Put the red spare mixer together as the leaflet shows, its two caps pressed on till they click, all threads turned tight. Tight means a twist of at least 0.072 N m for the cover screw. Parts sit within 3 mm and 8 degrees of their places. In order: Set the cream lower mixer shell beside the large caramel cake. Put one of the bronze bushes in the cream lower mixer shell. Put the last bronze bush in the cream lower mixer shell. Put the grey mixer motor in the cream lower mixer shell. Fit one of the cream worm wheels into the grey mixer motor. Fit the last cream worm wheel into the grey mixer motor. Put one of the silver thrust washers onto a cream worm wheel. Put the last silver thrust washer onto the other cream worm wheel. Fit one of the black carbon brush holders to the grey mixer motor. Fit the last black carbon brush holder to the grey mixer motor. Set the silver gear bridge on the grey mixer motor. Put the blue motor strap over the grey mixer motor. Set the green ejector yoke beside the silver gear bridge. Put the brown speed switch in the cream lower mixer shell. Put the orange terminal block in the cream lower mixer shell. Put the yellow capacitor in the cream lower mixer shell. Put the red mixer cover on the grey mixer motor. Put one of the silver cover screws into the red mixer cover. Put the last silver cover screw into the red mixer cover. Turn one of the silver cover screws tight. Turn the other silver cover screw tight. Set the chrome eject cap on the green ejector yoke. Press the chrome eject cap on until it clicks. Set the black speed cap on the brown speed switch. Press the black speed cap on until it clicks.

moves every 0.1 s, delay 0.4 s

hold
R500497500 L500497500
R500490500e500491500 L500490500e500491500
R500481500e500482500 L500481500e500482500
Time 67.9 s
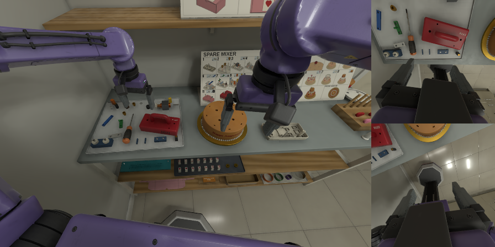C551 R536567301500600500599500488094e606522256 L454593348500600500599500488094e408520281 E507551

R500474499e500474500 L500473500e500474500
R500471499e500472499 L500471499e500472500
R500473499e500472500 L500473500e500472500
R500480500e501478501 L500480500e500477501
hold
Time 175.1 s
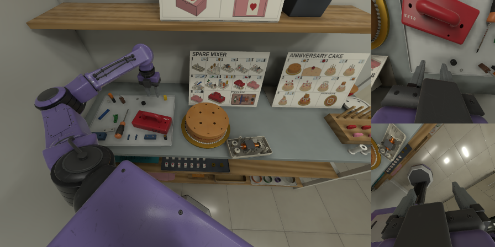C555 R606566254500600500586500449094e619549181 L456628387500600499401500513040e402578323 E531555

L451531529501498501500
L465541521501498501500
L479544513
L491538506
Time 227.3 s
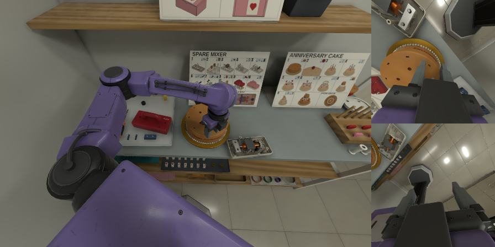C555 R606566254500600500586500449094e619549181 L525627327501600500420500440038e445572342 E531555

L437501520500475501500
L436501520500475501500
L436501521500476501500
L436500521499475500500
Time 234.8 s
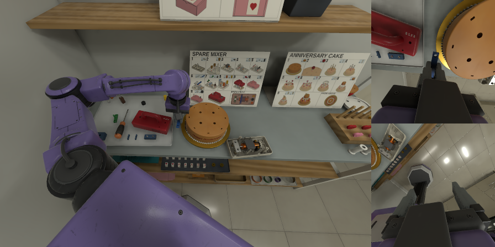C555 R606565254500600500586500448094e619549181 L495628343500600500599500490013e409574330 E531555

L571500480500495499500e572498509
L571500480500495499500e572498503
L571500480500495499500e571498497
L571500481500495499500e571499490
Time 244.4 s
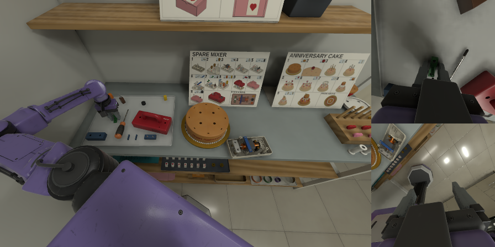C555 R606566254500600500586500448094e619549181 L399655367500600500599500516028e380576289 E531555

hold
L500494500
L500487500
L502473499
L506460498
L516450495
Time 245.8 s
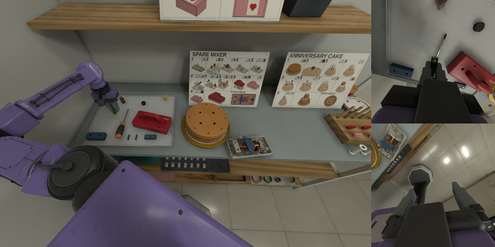C555 R606566254500600500586500448094e620549181 L409633364500600501599500515015e379574286 E531555

L568500480
L568500479
L568501480499501499500
L568500480
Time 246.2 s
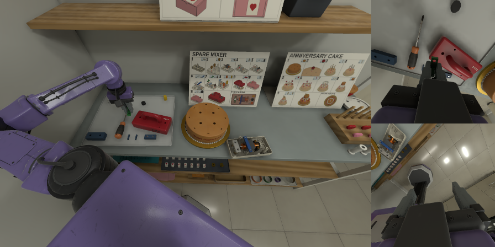C555 R606566254500600500586500448094e619549181 L433628358499600500599500515015e381572292 E531555

L568500480
L568500480
L567500479
L567500479500501499500e548502545
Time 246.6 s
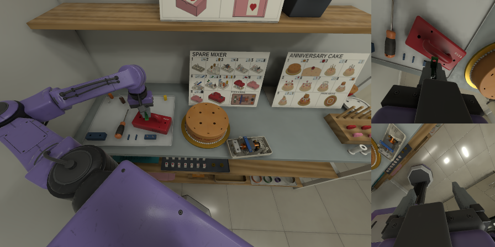C555 R606566254500600500586500448094e619549181 L456628351499600500599501514015e386572304 E531555

L567499480e554502542
L568500480e559502539
L568499480e563500535
L568500480e566499530
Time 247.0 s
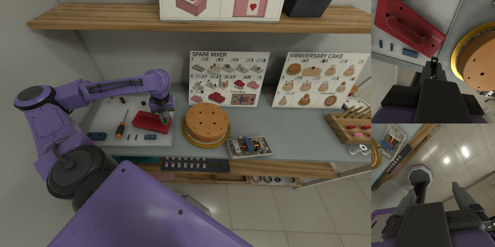C555 R606566254500600500586500448094e619549181 L475628345499600500599501514015e398573320 E531555

L568500480e568499524
L568500480500501499500e569499518
L568500480e570499512
L568500480e570499506
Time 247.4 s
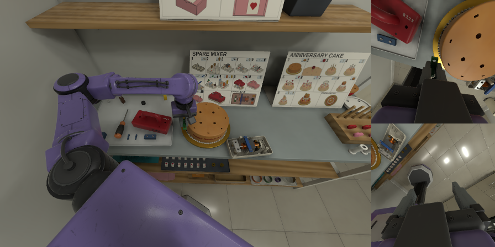C555 R606565254500600500586500448094e619548181 L501627337499600500599501513015e417573334 E531555

L568500480e570500501
L568500481e569501495
L567502481501501499500e568501489
L561511483e560506486
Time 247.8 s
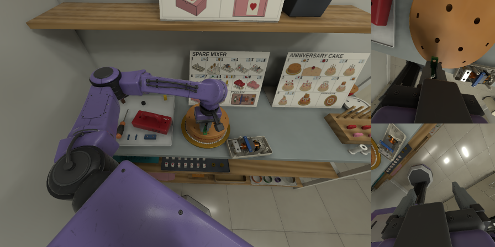C555 R606566254500600500586500449094e619549181 L523628331499600499599501512015e440572341 E531555

L551521485e550512485
L535527491e533517488
L520528495500500499500e519517492
L508520499
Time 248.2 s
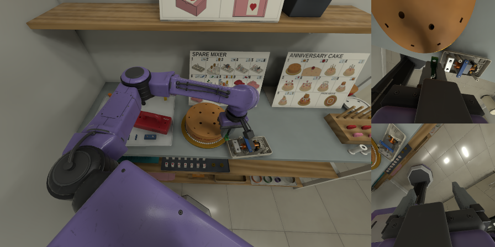C555 R606566254500600500586500449094e619549181 L543628325499600499599501512015e464572340 E531555

L502511501
hold
hold
hold
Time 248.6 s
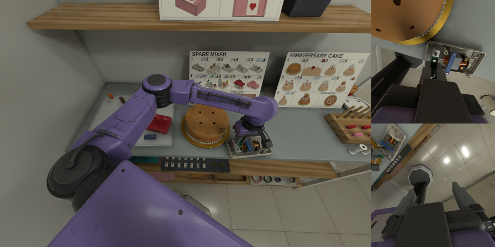C555 R606566254500600500586500448094e619549181 L559634320499600500599501511015e477576336 E531555

L501502499
L501504498499500501500
L501508498
L500511499
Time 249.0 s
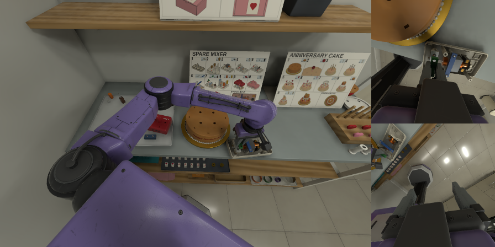C555 R606565254500600500586500448094e619549181 L560638320500600500599500511015e478578336 E531555

L500511500
L499509501
L499506502
L499505503
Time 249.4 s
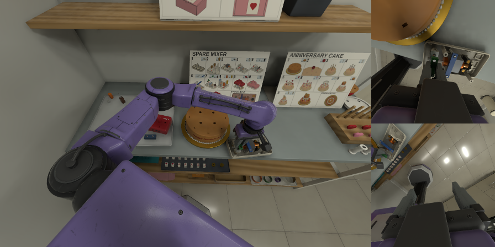C555 R606565254500600500586500448094e619549181 L561640320499600499599501511015e479578335 E531555

L499504502
L500504501
hold
hold
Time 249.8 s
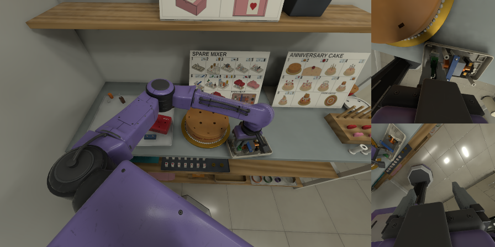C555 R606565254500600500586500448094e619549181 L560643320499600499599501511015e479580335 E531555

hold
hold
L500501499e498504500
L500502499
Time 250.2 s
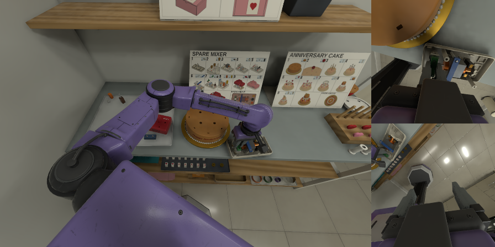C555 R606565254500600500586500448094e619549181 L560644320499600499599501511015e479580335 E531555

hold
hold
hold
L500500500499501500510
L500500500499501500505
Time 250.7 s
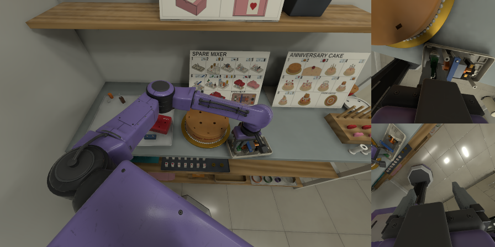C555 R606565254500600500586500448094e619549181 L560644320499600499599501511015e479581335 E531555

L500499500
L499493500500500500500
L499484500
L500475500e498486502
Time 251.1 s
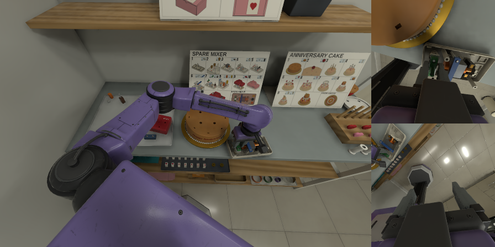C555 R606565254500600500586500448094e619549181 L561644320499600499599501511025e479581335 E531555

L500468500e498483502
L497461500500502500500e495479503
L490455502500505500500e491476504
L476454505500510500500e477478509
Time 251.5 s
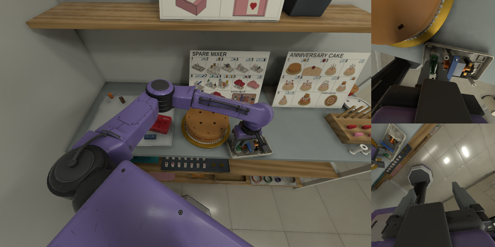C555 R606565254500600500586500448094e619549181 L560642320499600498599501510020e478580335 E531555

L461458507500514500520e463481512
L446469510500517500500e449489514
L437481512500519501500e442495512
L432491513500520501500e436503509
